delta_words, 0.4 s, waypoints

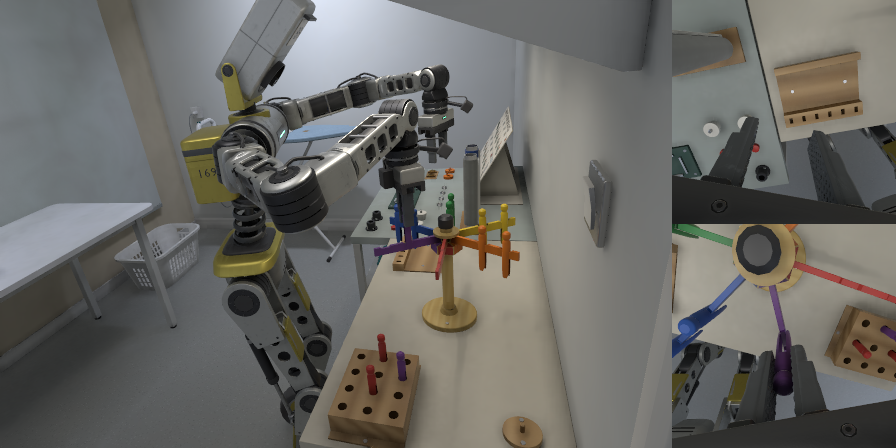R 97 362 808, 1 100 -1, 21 -1 -98, 14. L 240 345 1170, 1 100 0, -68 0 -73, 45. Base. Camera 628, -5 40 91, 99 13 0

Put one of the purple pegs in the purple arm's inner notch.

R down 40 near 1 tipaway 0 close 14 L right 1 B500500500
